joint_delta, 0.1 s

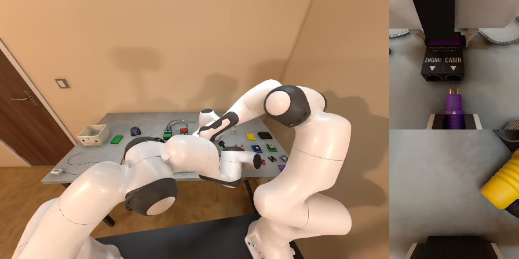R joints -21 24 40 127 -25 39 -170, 571 -174 869, -2 -1 -100, 45 -89 0, 60. L joints 73 49 -8 79 -49 66 -59, 455 -249 876, 69 33 -65, 44 -90 1, 22. Camera -78 -12 1528, 79 -11 -61, -13 -99 0

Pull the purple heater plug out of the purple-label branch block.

R501498500501500506504490 L504505500494501510501478
